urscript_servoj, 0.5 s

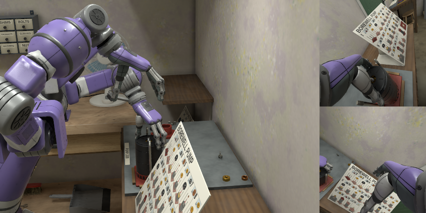R joints 35 121 51 115 117 -88 46, 378 -243 393, 0 0 -100, 100 0 0, 96, tips 15 -12 123, 21 106 124, 4 106 125, -13 107 122. L joints 128 43 -79 132 76 -72 47, 420 15 146, 0 1 -100, -69 72 1, 90, tips 15 6 125, 24 -99 125, 6 -99 125, -10 -40 64. Torso joints 305. Base. Camera 344 -1233 707, 9 94 -33, 99 -10 -3
servoj([0.6130, 2.1177, 0.8845, 1.9987, 2.0361, -1.5424, 0.8056]) # right
rq_move(0) # right
set_thumb([0.015, -0.012, 0.123]) # right
set_index([0.021, 0.106, 0.124]) # right
set_middle([0.004, 0.106, 0.125]) # right
set_ring([-0.013, 0.107, 0.122]) # right
servoj([2.2419, 0.7469, -1.3750, 2.3096, 1.3214, -1.2633, 0.8158]) # left
rq_move(15) # left
set_thumb([0.015, 0.006, 0.125]) # left
set_index([0.024, -0.099, 0.125]) # left
set_middle([0.006, -0.099, 0.125]) # left
set_ring([-0.010, -0.040, 0.064]) # left
set_torso([0.305])
set_base([0.000, 0.000, 0.0000])

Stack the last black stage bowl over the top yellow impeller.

servoj([2.2414, 0.7530, -1.3732, 2.3158, 1.3227, -1.2636, 0.8160]) # left
rq_move(55) # left
set_thumb([0.014, 0.005, 0.125]) # left
set_index([0.024, -0.100, 0.125]) # left
set_middle([0.006, -0.100, 0.125]) # left
set_ring([-0.010, -0.040, 0.061]) # left
